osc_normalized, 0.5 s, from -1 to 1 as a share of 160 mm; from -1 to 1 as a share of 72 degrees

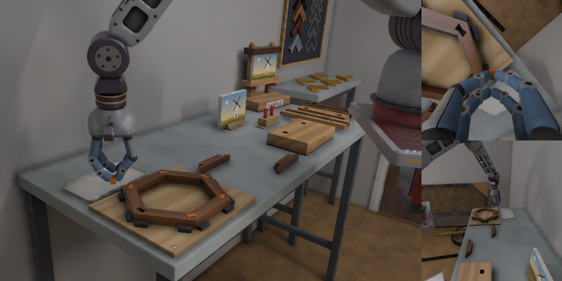R 812 127 900, 3 -9 -100, 95 30 0, 3, tips 18 -7 146, 18 12 146, -18 4 146, -18 -7 146. Base. Camera 527 835 1252, 11 -93 -35, -99 -13 5

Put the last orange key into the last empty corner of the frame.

[-0.321, 0.294, -0.026, 0.000, 0.002, 0.484, 1.00, 0.000, 0.000, 0.000, 0.000, 0.000, 0.000, 0.000, 0.000, 0.000, 0.000, 0.000, 0.000, 0.000, 0.000, 0.000]
